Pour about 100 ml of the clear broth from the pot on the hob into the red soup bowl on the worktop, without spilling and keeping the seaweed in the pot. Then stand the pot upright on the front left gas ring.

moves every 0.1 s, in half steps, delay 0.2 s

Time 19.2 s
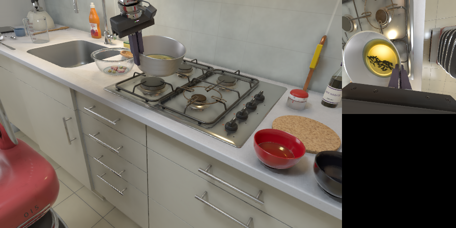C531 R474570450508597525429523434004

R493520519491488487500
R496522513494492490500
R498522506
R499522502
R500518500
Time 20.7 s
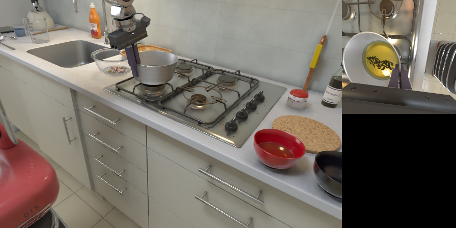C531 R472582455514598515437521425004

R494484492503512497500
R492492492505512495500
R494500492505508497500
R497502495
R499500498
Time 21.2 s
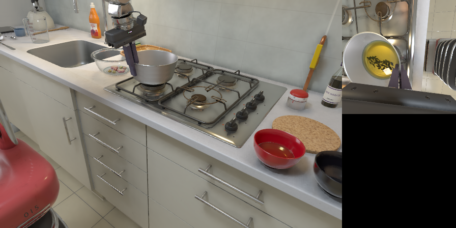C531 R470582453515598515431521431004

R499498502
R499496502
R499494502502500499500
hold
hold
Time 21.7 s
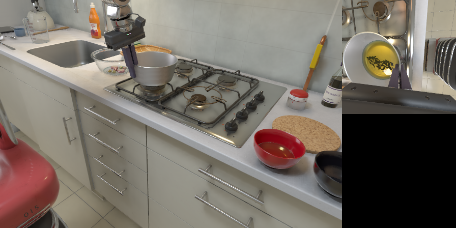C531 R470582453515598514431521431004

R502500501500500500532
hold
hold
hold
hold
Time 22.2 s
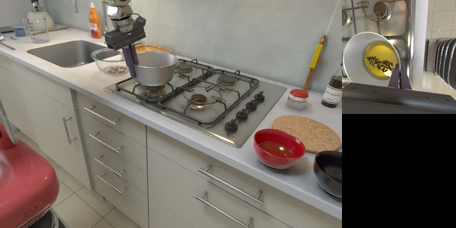C531 R470582453515598514431521431013

hold
hold
hold
R498496499
R498490499
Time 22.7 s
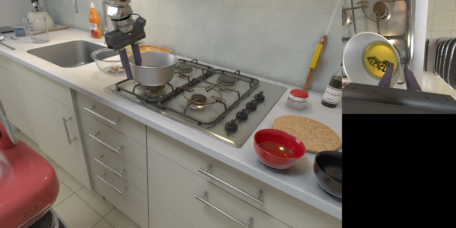C531 R470583453515598514431521431036

R497480497
R497462497
R495444496
R497428497
R499420498
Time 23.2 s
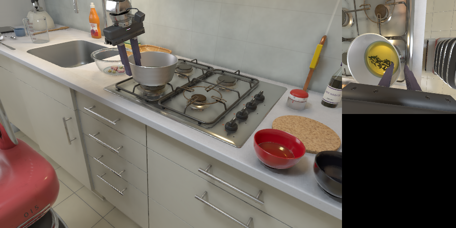C531 R469575452515598514431521431036

R502420501
R505428505
R505448505
R505468505
R503486503
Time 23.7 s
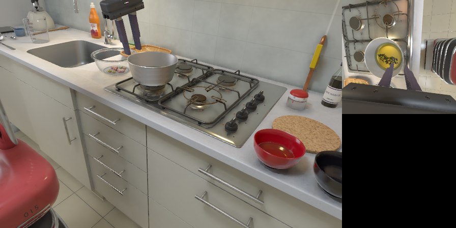C531 R470556452515598514431521431036

R502494501
hold
hold
hold
hold
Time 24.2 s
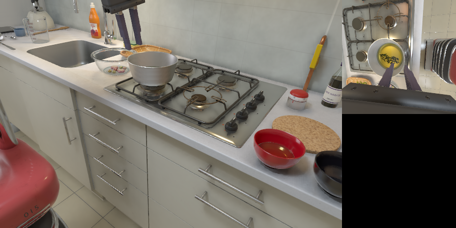C531 R470555453515598514431521431036

hold
hold
hold
hold
hold
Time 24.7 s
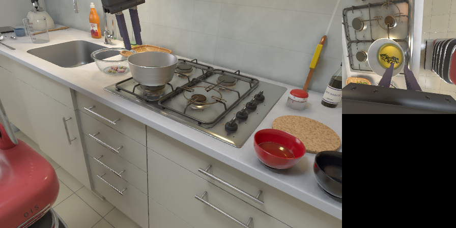C531 R470555453515598514431521431036

hold
hold
hold
hold
hold
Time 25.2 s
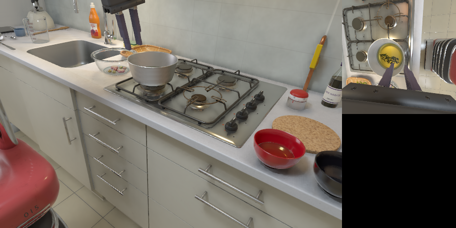C531 R470555453515598514431521431036

hold
hold
hold
hold
hold
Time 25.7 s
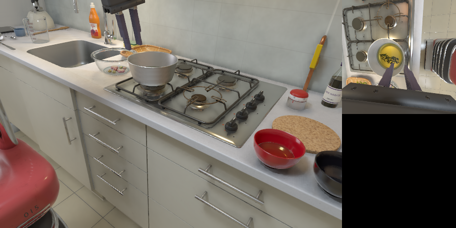C531 R470555453515598514431521431036

done
